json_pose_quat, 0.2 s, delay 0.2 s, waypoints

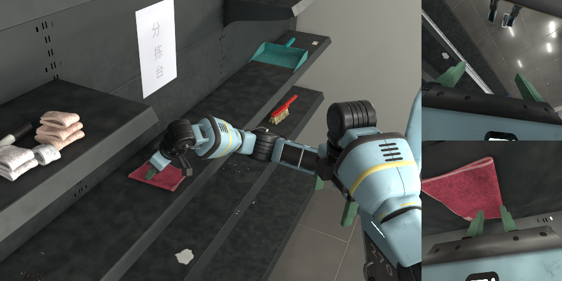R 627 -515 1151, 39 -37 -84, 70 71 1, 36. L 294 -57 1348, 0 0 -100, 0 100 0, 110. Camera 734 515 1949, -23 -80 -55, -96 27 1
{"right": {"position": [0.627, -0.515, 1.151], "rotation": [0.262, 0.364, 0.888, -0.103], "gripper": 0.036}, "left": {"position": [0.294, -0.057, 1.348], "rotation": [0.001, 0.000, 1.000, 0.000], "gripper": 0.110}}

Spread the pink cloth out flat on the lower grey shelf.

{"right": {"position": [0.632, -0.514, 1.135], "rotation": [0.263, 0.364, 0.888, -0.103]}, "left": {"position": [0.293, -0.057, 1.348]}}
